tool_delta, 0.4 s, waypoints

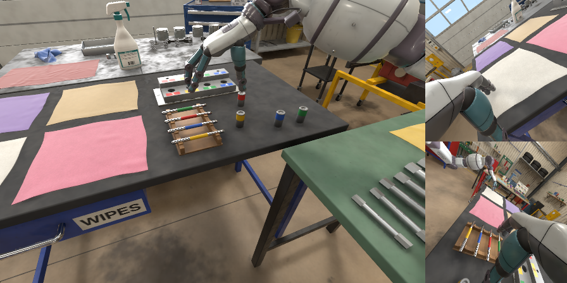R 14 243 511, -10 99 4, -98 -9 -16, 119, tips 21 -14 152, 30 130 154, 6 130 154. L -677 342 145, 0 100 0, 30 0 -96, 119, tips 21 13 152, 30 -130 154, 6 -130 154. Base. Head -17 41. Camera 1234, 0 66 75, 100 0 0

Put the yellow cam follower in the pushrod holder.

R514458496506505484500t500500500i500500500m500500500 L500500500 B500500500
